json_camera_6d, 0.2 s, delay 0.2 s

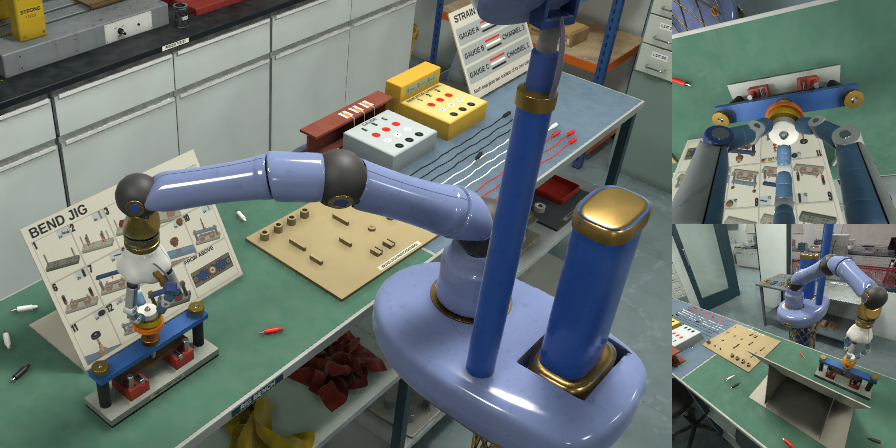R -340 151 1544, -8 78 62, -99 3 -17, 30, tips 0 -23 147, 20 11 146, -20 11 147. Base. Camera 1218, 5 -81 -58
{"arm": {"position": [-0.340, 0.151, 1.544], "rotation": [0.153, 0.621, -0.769, -0.985, 0.033, -0.169], "gripper": 0.030, "thumb": [0.000, -0.023, 0.147], "index": [0.020, 0.011, 0.146], "middle": [-0.020, 0.011, 0.147]}, "base": [0.000, 0.000, 0.000]}

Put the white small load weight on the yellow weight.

{"arm": {"position": [-0.339, 0.153, 1.545], "rotation": [0.153, 0.621, -0.769, -0.985, 0.032, -0.170], "gripper": 0.033, "thumb": [0.000, -0.026, 0.147], "index": [0.021, 0.013, 0.146], "middle": [-0.021, 0.013, 0.147]}, "base": [0.000, 0.000, 0.000]}
